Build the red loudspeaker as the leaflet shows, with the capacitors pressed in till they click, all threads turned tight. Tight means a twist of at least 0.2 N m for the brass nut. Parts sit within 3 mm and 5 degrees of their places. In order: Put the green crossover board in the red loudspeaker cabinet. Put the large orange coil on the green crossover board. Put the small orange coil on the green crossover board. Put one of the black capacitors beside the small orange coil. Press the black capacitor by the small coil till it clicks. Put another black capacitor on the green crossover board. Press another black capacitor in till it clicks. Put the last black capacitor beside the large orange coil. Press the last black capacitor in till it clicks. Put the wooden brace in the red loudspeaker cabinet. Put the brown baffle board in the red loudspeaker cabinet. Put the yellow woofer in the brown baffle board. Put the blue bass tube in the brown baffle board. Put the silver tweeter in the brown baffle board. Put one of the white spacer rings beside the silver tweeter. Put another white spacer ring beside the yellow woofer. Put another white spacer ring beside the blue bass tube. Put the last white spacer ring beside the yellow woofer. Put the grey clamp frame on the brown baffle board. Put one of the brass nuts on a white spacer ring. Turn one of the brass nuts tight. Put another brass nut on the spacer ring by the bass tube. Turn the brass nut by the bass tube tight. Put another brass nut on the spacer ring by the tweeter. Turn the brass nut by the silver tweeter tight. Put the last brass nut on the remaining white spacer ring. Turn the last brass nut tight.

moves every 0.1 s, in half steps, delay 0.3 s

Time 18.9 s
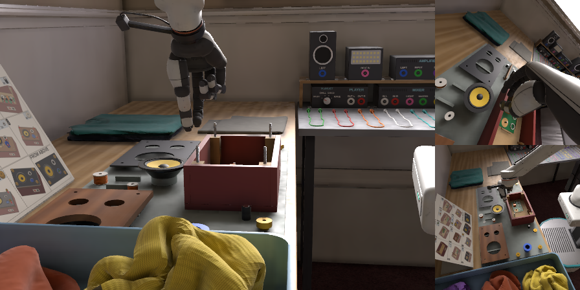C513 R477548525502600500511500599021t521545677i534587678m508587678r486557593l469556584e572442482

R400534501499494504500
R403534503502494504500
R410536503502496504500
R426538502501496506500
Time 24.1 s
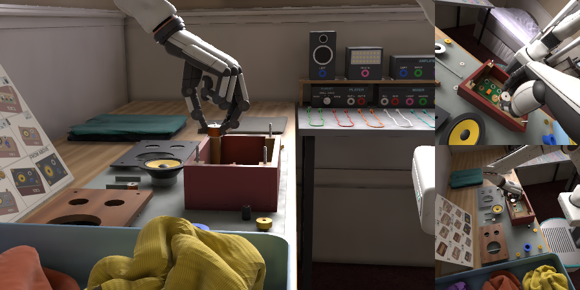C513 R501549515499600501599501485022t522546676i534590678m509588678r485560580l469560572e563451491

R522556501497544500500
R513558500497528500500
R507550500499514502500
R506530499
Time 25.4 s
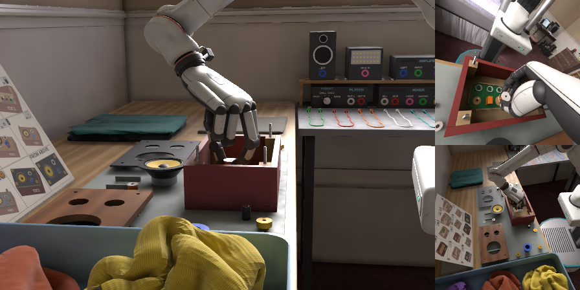C513 R506566515499600500582501443022t522546676i534590678m509588678r485560580l469560572e563453499

R503504500
R502504501
R502504501
R502506501
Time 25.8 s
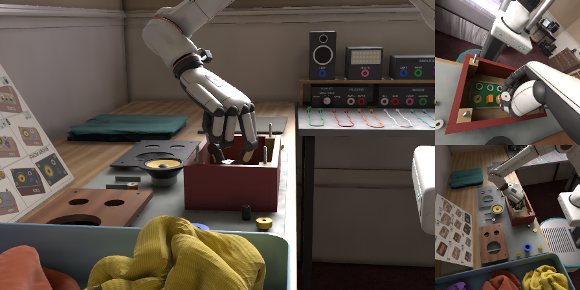C513 R506567515499600500582501443022t522546676i534590678m509588678r485560580l469560572e562454499

R503508500
R501510498
R501510498
R502506501
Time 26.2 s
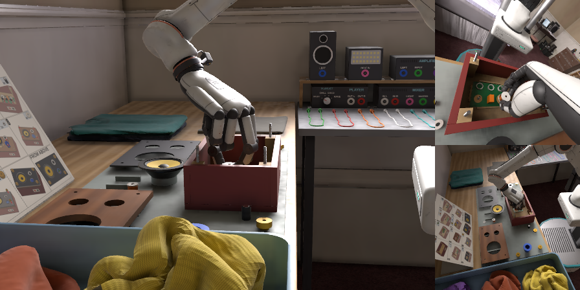C513 R506569515499600500582501443022t522546676i534590678m509589678r485560580l469560572e562455499

R502504501
hold
R502502501
hold
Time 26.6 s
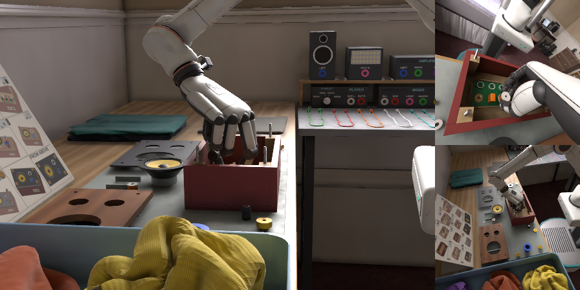C513 R506571515499600500582501443022t522546676i534590678m509588678r485560580l469560572e561455499

hold
hold
R501498498t501507499i499495499m500497499
R501496498t501500500i500499500m500499500
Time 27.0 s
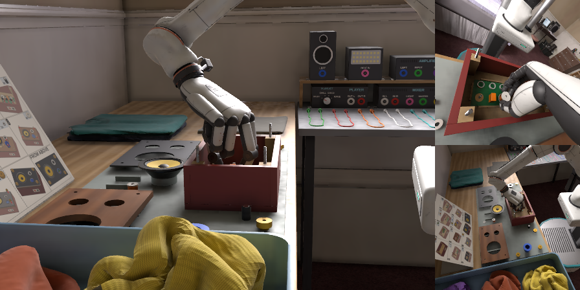C513 R506572515499600500582501443022t522546676i534590678m509588678r485560580l469560572e561456499

Rt500499500i500501500m500501500
R502496501t500499500i500502500m500502500
R502494501t500499500i500502500m500503500
R502490501t500498500i500503500m500503500
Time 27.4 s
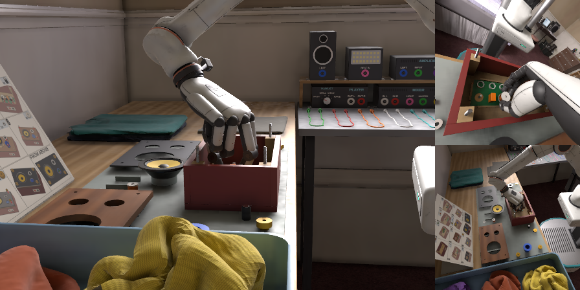C513 R506571515499600500582501443024t522544677i534590679m509589678r485560580l469560572e561455499

R500466500500498500500t500497500
R498438499500494500500r500499502l500499502
R494422498500484500500t500498500m500501500r500498506l501497507
R490422497500470500500i500499500r500499505l501498505
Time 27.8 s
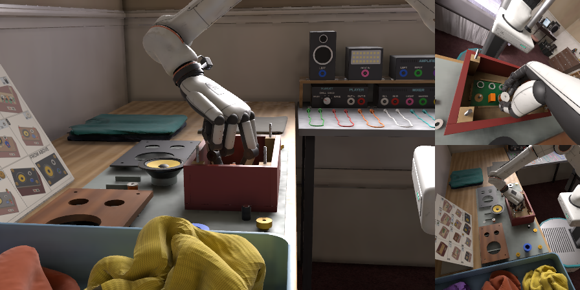C513 R506568515499600500582501443030t522542677i534594679m509592678r485560580l469560572e562454499

R484434495500458500500r500498509l501498507
R479450495501450498500l500500504
R476464495501444498500r500499507
R476476495501442498500r500500503l501500502
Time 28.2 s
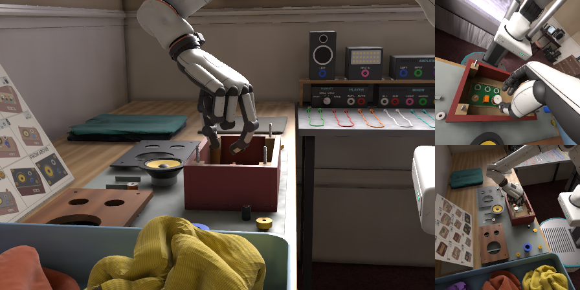C513 R504553515498600500590502457032t522540677i534594679m509593678r485559586l469557578e565450495

R476484495501440498500r500500502
R476488495501440498500
R476492495501440498500l500499502
R475496497501440498500
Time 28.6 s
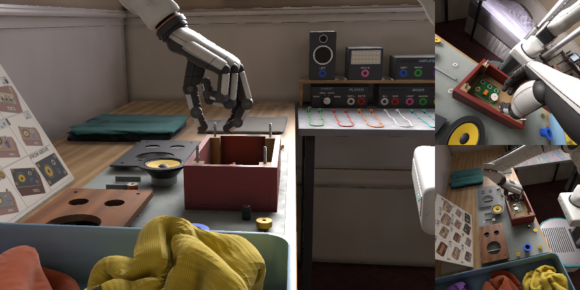C513 R498546514498600499600502498032t522540677i534593679m509593678r486557593l469557582e563451489

R475500497502440501500l501499501
R476502495502440501500l501500501
R476504495502440501500
R477506498502440501500
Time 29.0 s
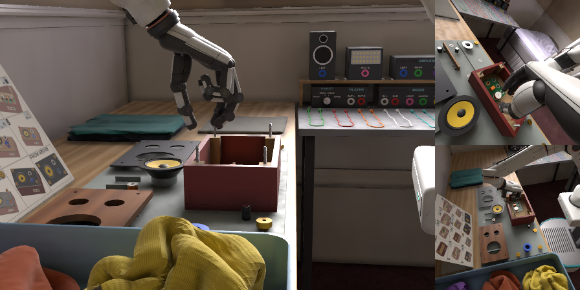C513 R492545513500600499588501548032t522540677i534593679m509593678r486557594l469556584e564449483

R478506496502440501500
R476508495500442503500
R476510495499442502500
R478510496499440502500
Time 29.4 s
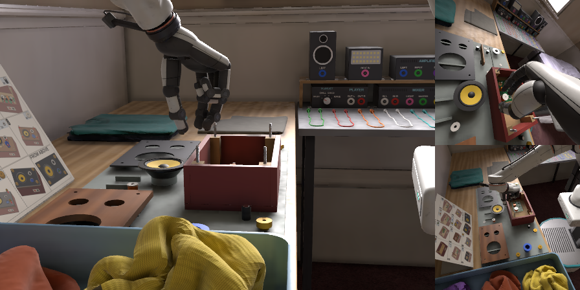C513 R487546512501600499562500579032t522540677i534593679m509593678r486557594l470556585e568445479

R478510496500440503500
R476512495500440503500
R476514495500440503500
R478512496500440503500
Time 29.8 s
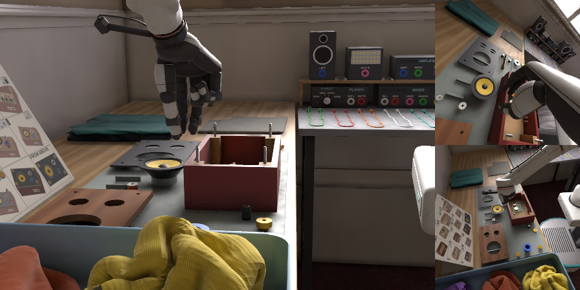C513 R481549511502600499521500598032t522540677i534593679m509593678r486557594l470556585e574441477

R478512496500442503500
R478512496498442503500
R478514496498440503500
R477512498498440503500
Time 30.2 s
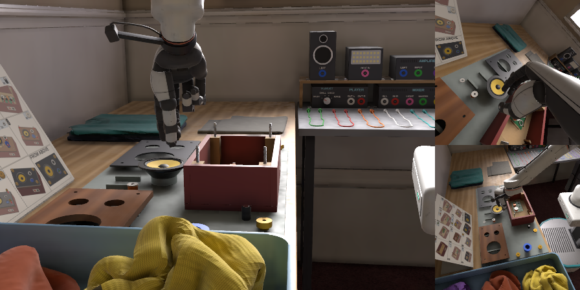C513 R475552509502600501470500595032t522540677i534593679m509593678r486557594l470556585e580438478

R478512496498442503500
R478512496498442503500
R481514496498446503500
R481510499498450503500
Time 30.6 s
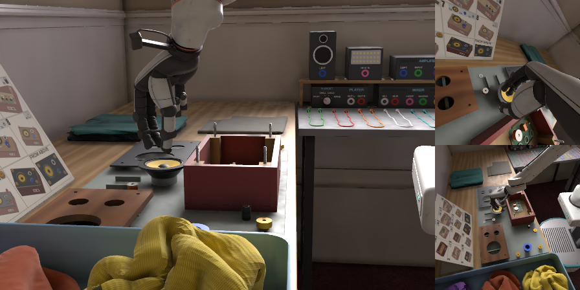C513 R469555508502600501431501572032t522540677i534593679m509593678r486557594l470556585e583436480

R484508498498458503500
R486506499498466503500
R487506500498470503500
R490504500498474503500
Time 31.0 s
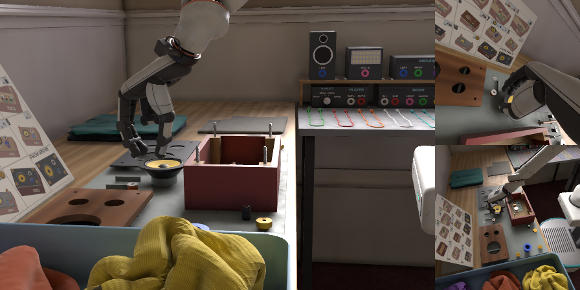C513 R465558507501600501409501541032t522540677i534593679m509593678r486557594l470556585e582437484

R493504500498478503500
R493504500497478500500
R491506498497476500500
R490506500499476502500
